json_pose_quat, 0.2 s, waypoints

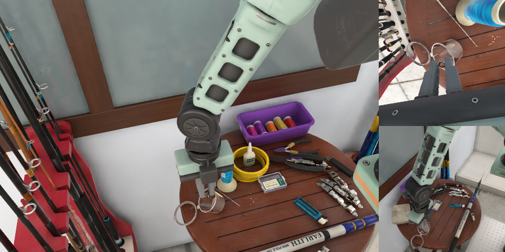R 488 290 77, 1 0 -100, 0 -100 0, 11. Camera 9 386 713, 73 -11 -67, -22 -97 -7
{"arm": {"position": [0.488, 0.290, 0.077], "rotation": [0.001, 1.000, 0.000, 0.003], "gripper": 0.011}}

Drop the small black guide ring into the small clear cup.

{"arm": {"position": [0.489, 0.290, 0.078], "gripper": 0.026}}
